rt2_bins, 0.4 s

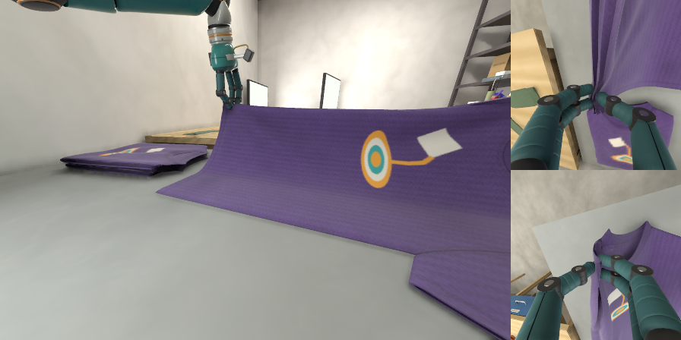R 656 -309 180, 26 0 -97, -97 1 -26, 1, tips 0 -8 143, 12 9 145, -12 9 144. L 662 306 182, 26 1 -96, -96 1 -26, 3, tips 0 9 142, 12 -11 145, -12 -10 145. Base. Head 22 18. Camera 182 35 153, 88 36 -31, 37 -93 0

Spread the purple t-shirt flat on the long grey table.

0 133 128 167 128 90 128 254 128 128 128 128 128 128 128 128 128 133 128 166 127 91 128 255 128 128 128 128 128 128 128 128 128 128 128 128 128 128
